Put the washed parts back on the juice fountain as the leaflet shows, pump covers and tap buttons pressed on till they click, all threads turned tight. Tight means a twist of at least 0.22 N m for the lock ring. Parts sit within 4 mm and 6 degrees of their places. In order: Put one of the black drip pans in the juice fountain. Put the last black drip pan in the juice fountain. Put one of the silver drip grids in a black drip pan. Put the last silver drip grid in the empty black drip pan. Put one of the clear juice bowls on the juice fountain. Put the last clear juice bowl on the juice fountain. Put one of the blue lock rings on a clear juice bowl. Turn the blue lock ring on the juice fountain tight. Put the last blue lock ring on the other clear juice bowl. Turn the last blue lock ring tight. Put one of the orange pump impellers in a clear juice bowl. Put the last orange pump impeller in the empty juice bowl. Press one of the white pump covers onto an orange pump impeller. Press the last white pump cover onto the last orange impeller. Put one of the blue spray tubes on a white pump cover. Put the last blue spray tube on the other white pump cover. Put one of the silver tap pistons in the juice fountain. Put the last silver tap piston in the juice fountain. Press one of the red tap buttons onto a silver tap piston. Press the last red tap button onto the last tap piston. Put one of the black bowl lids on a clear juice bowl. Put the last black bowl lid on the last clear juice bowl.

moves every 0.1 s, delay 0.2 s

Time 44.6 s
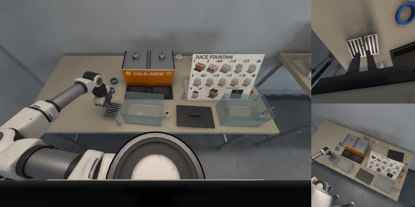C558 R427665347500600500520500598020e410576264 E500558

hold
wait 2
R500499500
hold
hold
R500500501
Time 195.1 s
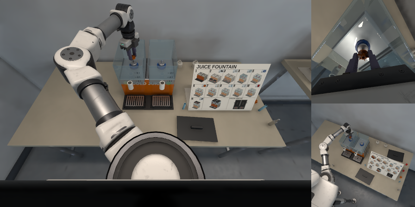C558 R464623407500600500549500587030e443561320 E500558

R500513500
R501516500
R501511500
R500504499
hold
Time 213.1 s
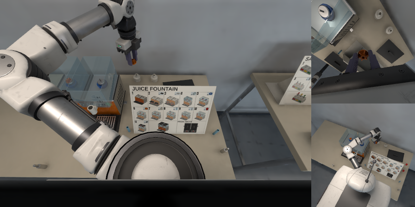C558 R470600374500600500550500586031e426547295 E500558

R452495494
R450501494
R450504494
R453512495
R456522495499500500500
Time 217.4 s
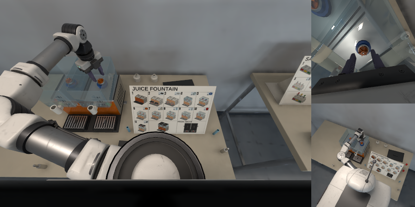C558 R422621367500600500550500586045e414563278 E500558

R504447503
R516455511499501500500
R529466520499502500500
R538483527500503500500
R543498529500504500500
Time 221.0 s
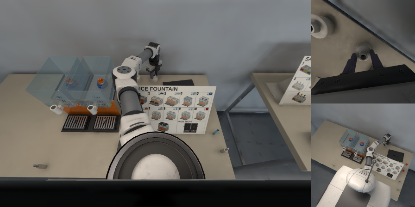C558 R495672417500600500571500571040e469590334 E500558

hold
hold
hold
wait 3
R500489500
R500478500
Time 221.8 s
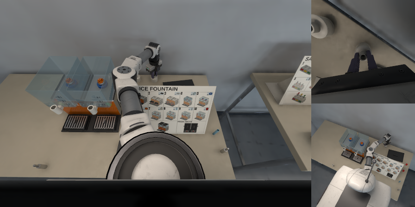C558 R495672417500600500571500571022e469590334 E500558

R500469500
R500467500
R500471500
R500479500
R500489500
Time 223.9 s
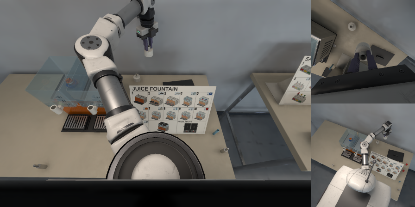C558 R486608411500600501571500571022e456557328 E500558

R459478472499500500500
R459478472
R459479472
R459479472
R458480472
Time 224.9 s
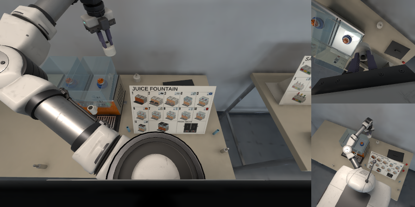C558 R441585380500600501571500571022e426545295 E500558

R466514478
R477522484
R487529491
R493532496
R498533498
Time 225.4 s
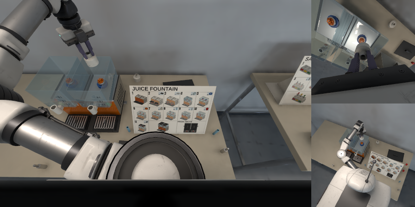C558 R423591368500600500571500571022e418548280 E500558

R500533500
R500530500
R500524500
R500514500
hold
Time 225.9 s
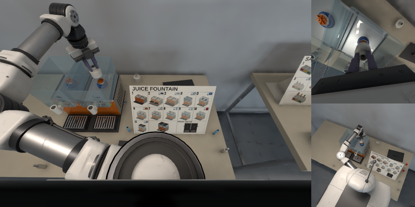C558 R422609367500600500571500571022e415557278 E500558

hold
hold
R500508501
R500516501
R500519501
R500517501
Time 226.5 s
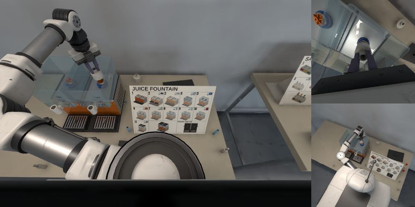C558 R422612367500600500571500571022e414559278 E500558

R500513500
R500509500
R500508500
R500509500
hold
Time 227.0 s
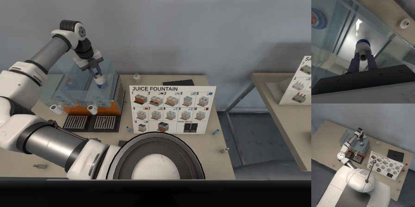C558 R422621367500600500571500571022e414563278 E500558

R500502500
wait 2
R500506500
R500509500
R500513500
R500515500
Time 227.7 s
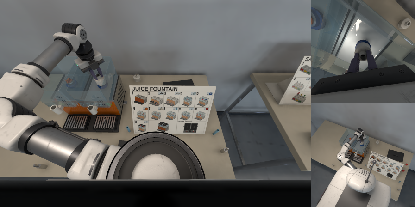C558 R422623368500600500571500571022e414564278 E500558

hold
R500514500
R500506499
R500499499
R500497499
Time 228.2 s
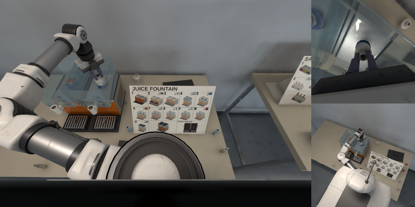C558 R422623368500600501571500571022e413565279 E500558

hold
hold
R501497500499500500515
hold
hold
hold
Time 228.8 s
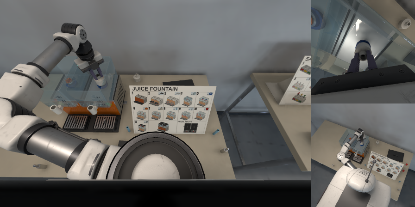C558 R422623367500600500571500571022e414564278 E500558

hold
hold
hold
hold
R500487500
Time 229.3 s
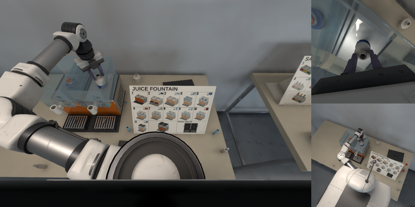C558 R422622368500600500571500571037e414564278 E500558

R499472500500500500504
R500458500
R501452500
R503450504
R508453510
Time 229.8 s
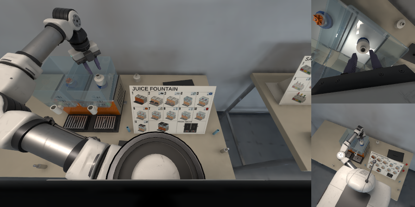C558 R422608368500600500571500571037e415558278 E500558

R519468522
R528485534
R532500540
R532509540
R532515539
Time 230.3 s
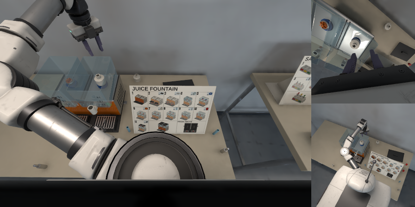C558 R431591379500600500571500571041e421549289 E500558

R532517539
R531519538
R531521537
R529525536
R527530533
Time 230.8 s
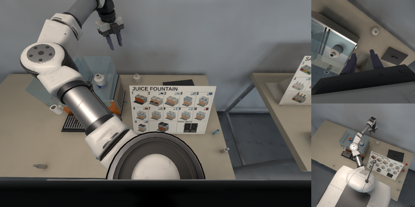C558 R449600400500600499571501571041e435553310 E500558

R522535527
R517538521
R511540514501500500500
R507541509
R503543505
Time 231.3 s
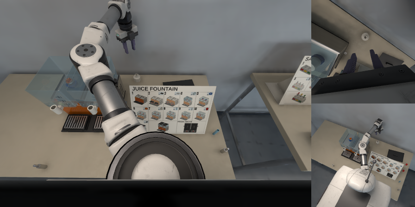C558 R461618415500600499571501571041e451562325 E500558

R502543502
R500543500
R500543500
R500543500
R500542500
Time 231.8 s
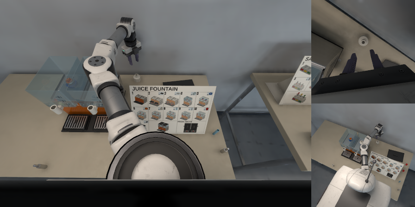C558 R462641417500600500571501571041e453574328 E500558

R500535500
R500527500
R500514500
R500505500
hold
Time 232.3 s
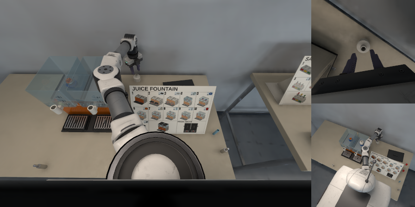C558 R462660417500600499571501571041e456584329 E500558

hold
R499511501
R499523502
R500527502
R500522501
R500513500
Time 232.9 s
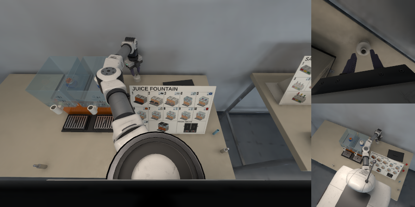C558 R462666417500600500571501571041e458588329 E500558

R500504500
hold
R499500500500500500460
R500500500
hold
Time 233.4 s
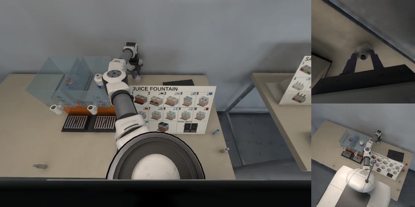C558 R462672417499600500571501571041e461591330 E500558

hold
hold
hold
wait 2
R500489500
R500478500
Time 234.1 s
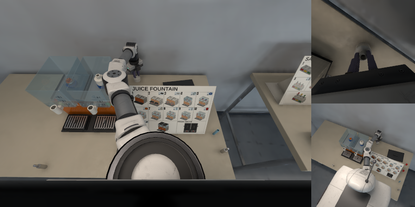C558 R462672417500600500571501571021e461591330 E500558

R500469500
R500467500
R500471500
R500479500
R499489500
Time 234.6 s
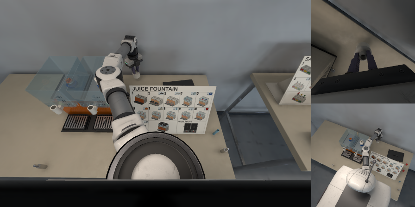C558 R462660418499600500571500571021e457585329 E500558

hold
hold
hold
R501486500
R500471500
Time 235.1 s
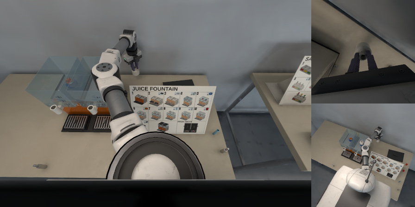C558 R462654418500600500571500571021e456582329 E500558

R500457500
R500450500
R500447500
R499447499
R497446498500500500500
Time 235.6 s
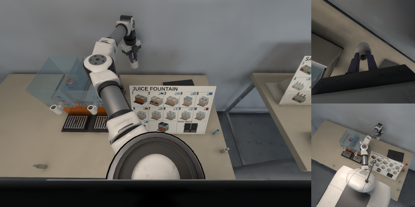C558 R462634418500600500571500571021e454573328 E500558

R493447496
R485451491500499500500
R478455487500498500500
R471461482500497500500
R465467479499496500500
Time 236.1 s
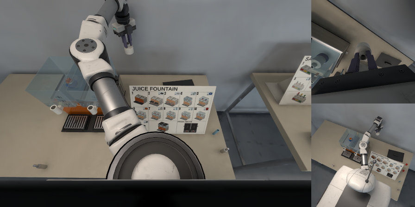C558 R457606415499600500570500571021e452559326 E500558

R459474477499496500500
R458479475500496500500
R456483474500496500500
R455485473499496500500
R455488473499496500500
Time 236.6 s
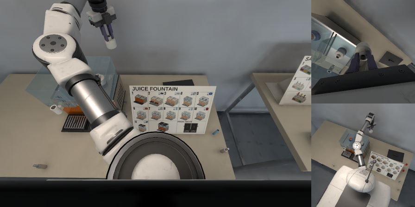C558 R437590403500600500565500576021e441550315 E500558

R455490474500496500500
R454492473500496500500
R454495472500496500500
R454498472500496500500
R454500473500496500500
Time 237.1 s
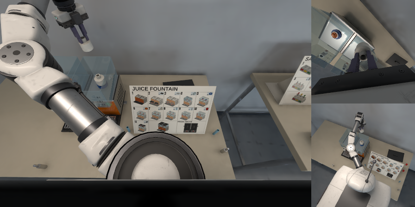C558 R411584388500600500559500581021e431547303 E500558

R454504473499496500500
R455509474499496500500
R463516478500497500500
R471522483500497501500
R480527488
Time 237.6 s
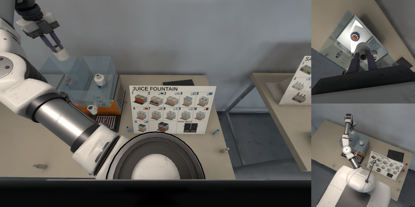C558 R387587373501600499552500585021e425548294 E500558

R486530492500499500500
R491532495
R495531498
R499529499
R500525499
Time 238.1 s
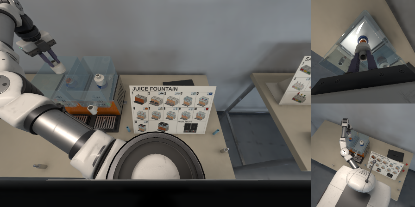C558 R378603367500600499550501586021e420555289 E500558

R500514500
R500504500
hold
hold
R500507501
R500515501
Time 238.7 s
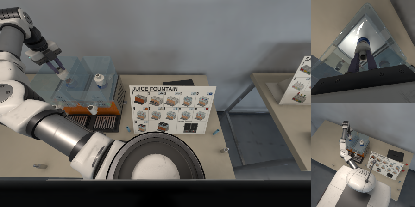C558 R378611367500600499550500586021e418560287 E500558

R500519501
R500518500
R500514500
R500509500
R500508500
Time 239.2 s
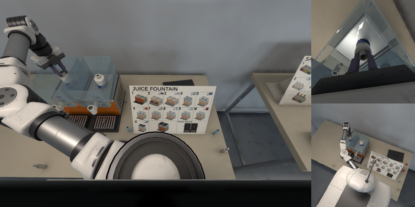C558 R378619367500600499550501586021e417564287 E500558

R500509500
R500506500
hold
hold
R500509500
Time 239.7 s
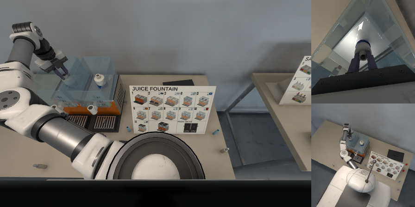C558 R378623368500600500550500586021e417566287 E500558

R500514500
R500516500
R500514500
R500506500
R500498500
R500497500
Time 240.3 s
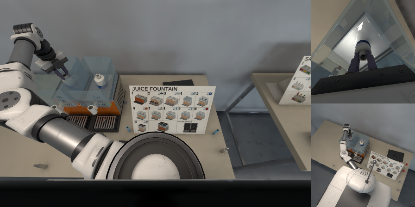C558 R378623368500600500550500586021e416567287 E500558

R500496500
hold
hold
R500496500500500500516
hold
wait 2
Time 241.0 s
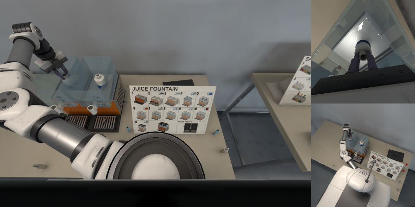C558 R378623367500600500550500587021e417566286 E500558

hold
hold
hold
hold
R500487500
R501472500500500500493
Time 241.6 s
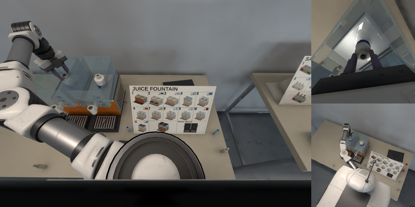C558 R378622368500600500550500587037e417566286 E500558

R505459499
R511453497500499500500
R523458493500498500500
R536469489500498500500
R544483487499497500500
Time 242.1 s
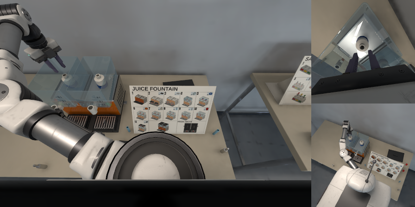C558 R380606367500600500550500587030e418557286 E500558

R549494486500496499500
R552499486500496499500
R552500485500497499500
R552501485500497499500
R552501486500496499500
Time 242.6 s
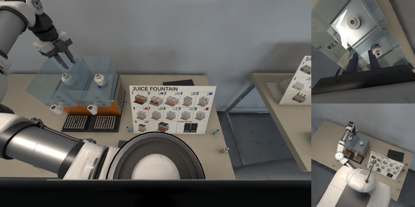C558 R404597360500600500544500590030e414551272 E500558

R552500486500496499500
R552501485500496499500
R553501485500496499500
R553501486499496499500
R552501486500497499500
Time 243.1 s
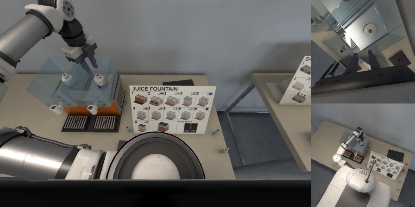C558 R432596353500600500538500592030e414547265 E500558

R552502486500497499500
R552503485500496500500
R552504486500496500500
R551505486500497499500e505499518
R551507486500497499500e503507523
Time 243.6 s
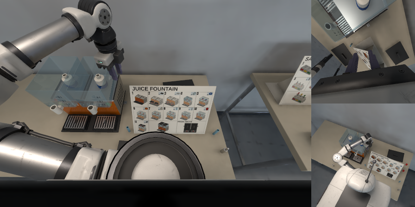C558 R461597345500600500532500595030e416543267 E500558

R551508485500496499500e507503526
R550509486500496499500
R550511486499497499500e512502533
R550512486499497500500e513510540
R549514486500496500500e518505540
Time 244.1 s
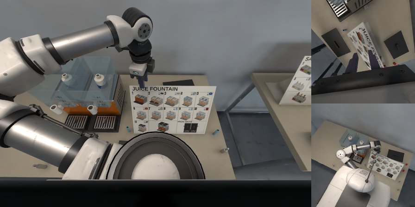C558 R489601337500600501525499597030e420542279 E500558

R549515486500496499500
R549516486500496499500
R548517486500496500500e529510544
R548518486500497500500e534516546
R548520487500497499500
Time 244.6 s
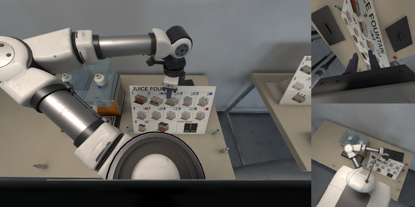C558 R516609330500600500518500598030e431543301 E500558

R547521487500496499500
R547521487500496500500
R546521487500497500500
R546521487501497499500
R546521486501496499500
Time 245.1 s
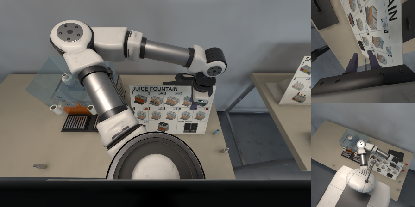C558 R543620322499600499512501599030e454547323 E500558

R547522486500496499500
R547522487500497500500
R546523487500497500500
R541527488500497499500
R535533490500497499500
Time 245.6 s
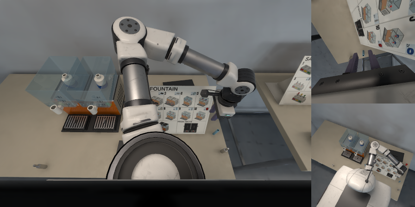C558 R568632315499600500505500600030e484551336 E500558

R526537493
R517538495500499500500
R508534497
R502527499
R500514500
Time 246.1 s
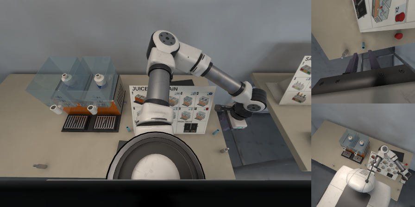C558 R585651310499600500501500600030e506562339 E500558

R500504500
hold
hold
R499508501
R499517502
R499521502
